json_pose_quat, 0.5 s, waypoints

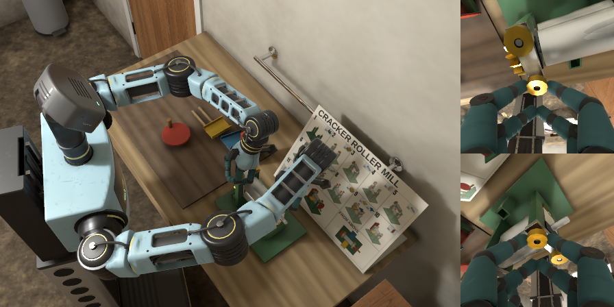R 535 -130 1015, -32 9 -94, -29 -96 1, 20, tips 18 -18 131, 19 18 131, -19 6 127, -19 -6 127. L 431 -27 1015, -32 -2 -95, 7 -100 -1, 20, tips 18 18 130, 19 -18 131, -19 -7 127, -19 6 127. Base. Camera 244 -688 2119, 15 55 -82, 96 -26 -1
{"right": {"position": [0.535, -0.130, 1.015], "rotation": [0.021, -0.975, 0.146, 0.165], "gripper": 0.020, "thumb": [0.018, -0.018, 0.131], "index": [0.019, 0.018, 0.131], "middle": [-0.019, 0.006, 0.127], "ring": [-0.019, -0.006, 0.127]}, "left": {"position": [0.431, -0.027, 1.015], "rotation": [0.003, 0.986, 0.035, -0.163], "gripper": 0.020, "thumb": [0.018, 0.018, 0.130], "index": [0.019, -0.018, 0.131], "middle": [-0.019, -0.007, 0.127], "ring": [-0.019, 0.006, 0.127]}, "base": [0.000, 0.000, 0.000]}

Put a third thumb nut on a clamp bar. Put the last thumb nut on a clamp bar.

{"right": {"position": [0.550, -0.120, 1.015], "rotation": [0.111, -0.736, 0.656, 0.124], "gripper": 0.005, "thumb": [0.019, -0.008, 0.128], "index": [0.020, 0.001, 0.124], "middle": [-0.019, 0.002, 0.125], "ring": [-0.019, -0.003, 0.126]}, "left": {"position": [0.441, -0.012, 1.015], "rotation": [-0.087, 0.841, -0.516, -0.139], "gripper": 0.006, "thumb": [0.018, 0.009, 0.127], "index": [0.019, 0.000, 0.123], "middle": [-0.019, -0.003, 0.125], "ring": [-0.019, 0.003, 0.125]}}
